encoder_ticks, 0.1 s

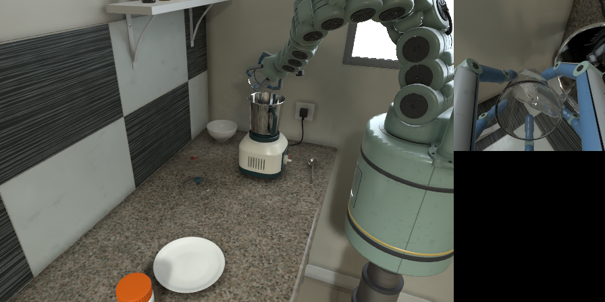R joints 25 10 -35 33 23 -7 -44, 542 -341 373, 55 -69 -47, 65 71 -27, 68, tips 0 -41 191, 38 -12 191, 23 32 191, -24 32 191, -38 -12 191. Torso joints 379. Camera 171 865 738, 34 -81 -48, -92 -39 0
2333,2167,1646,2421,2311,1969,1545,68,0,-41,191,38,-12,191,23,32,191,-24,32,191,-38,-12,191,379

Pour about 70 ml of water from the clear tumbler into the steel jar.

2298,2181,1628,2431,2463,1956,1479,53,0,-16,184,6,-2,182,4,6,181,-5,7,181,-6,-2,181,379
